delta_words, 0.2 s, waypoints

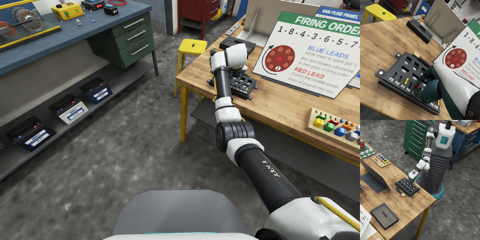R 263 473 601, 2 100 3, 56 -4 83, 5, tips 15 32 124, 17 60 126, 7 45 62, -10 43 56, -22 42 51. Base. Camera 530, 0 81 59, 100 0 0

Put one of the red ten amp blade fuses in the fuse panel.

R right 2 down 5 tipaway 0 close 5t505530487i505470484m500500500r500499500l500500500
